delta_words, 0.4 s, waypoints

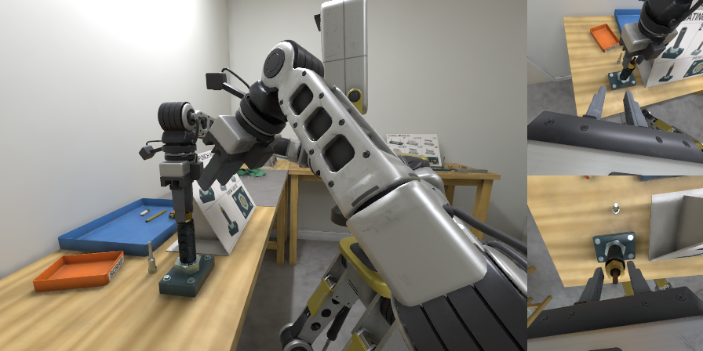R -179 194 530, 0 100 0, 3 0 100, 42. L -82 92 407, -57 73 37, 55 0 84, 32. Base. Camera 364, 0 20 98, 100 0 0

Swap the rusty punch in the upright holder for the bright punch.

R right 0 cw 52 L right 0 B500500500
